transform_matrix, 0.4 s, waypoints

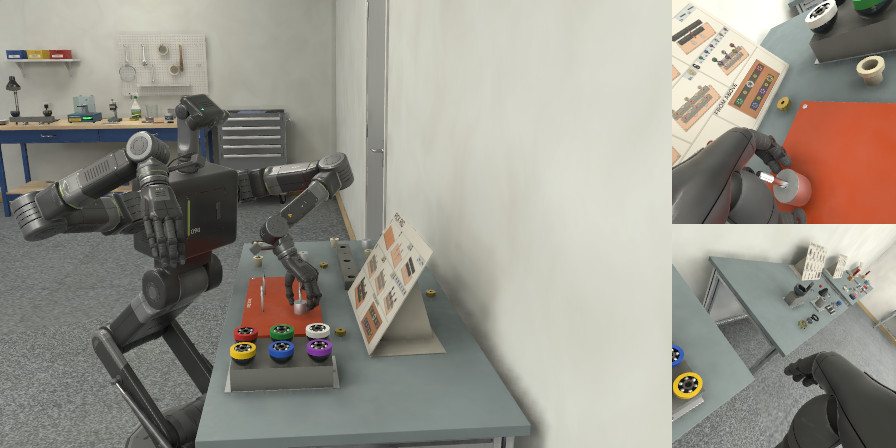R 473 -431 322, 0 0 -100, 88 -47 0, 96, tips 15 -12 123, 21 106 124, 4 106 125, -13 107 122, -28 104 102. L 432 30 39, 0 0 -100, -100 -2 0, 48, tips 15 -15 124, 23 -78 126, 6 -78 125, -10 -41 61, -21 -40 55. Base. Camera 1460 -1210 706, -57 78 -26, 81 59 -1
right matrix: 0.472 0.882 -0.003 0.473 0.882 -0.472 0.005 -0.431 0.003 -0.005 -1.000 0.322; gripper: 0.096; thumb: 0.015 -0.012 0.123; index: 0.021 0.106 0.124; middle: 0.004 0.106 0.125; ring: -0.013 0.107 0.122; little: -0.028 0.104 0.102
left matrix: 0.015 -1.000 -0.004 0.432 -1.000 -0.015 0.003 0.030 -0.003 0.004 -1.000 0.039; gripper: 0.048; thumb: 0.015 -0.015 0.124; index: 0.023 -0.078 0.126; middle: 0.006 -0.078 0.125; ring: -0.010 -0.041 0.061; little: -0.021 -0.040 0.055
base: 0.000 0.000 0.000

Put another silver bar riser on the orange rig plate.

right matrix: 0.471 0.882 -0.002 0.473 0.882 -0.471 0.004 -0.430 0.002 -0.003 -1.000 0.322
left matrix: 0.014 -1.000 -0.001 0.432 -1.000 -0.014 -0.002 0.030 0.002 0.001 -1.000 0.071; gripper: 0.049; thumb: 0.015 -0.014 0.124; index: 0.023 -0.080 0.125; middle: 0.007 -0.080 0.125; ring: -0.010 -0.040 0.065; little: -0.021 -0.039 0.059
